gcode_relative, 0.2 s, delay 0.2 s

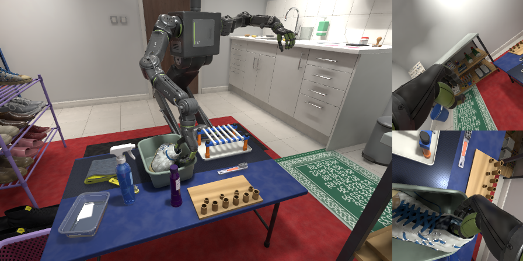R 501 -452 131, -34 -54 -77, 62 48 -62, 22, tips 14 28 124, 21 65 125, 4 65 125, -12 65 122, -28 68 109. L 394 413 501, 36 -14 -92, -85 35 -39, 30, tips 15 -24 124, 21 -69 126, 4 -70 125, -13 -71 121, -27 -72 110. Base. Camera 1112 -828 631, -70 54 -47, 61 79 0

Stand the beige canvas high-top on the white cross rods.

T1 G91 G1 X-0.7 Y-0.6 Z-1.5 A0.0 B0.0 C0.0 S22.4
T1 M100 (thumb) 1.0 0.5 0.9
T2 G91 G1 X0.0 Y0.0 Z0.0 A0.0 B0.0 C0.0 S30.6
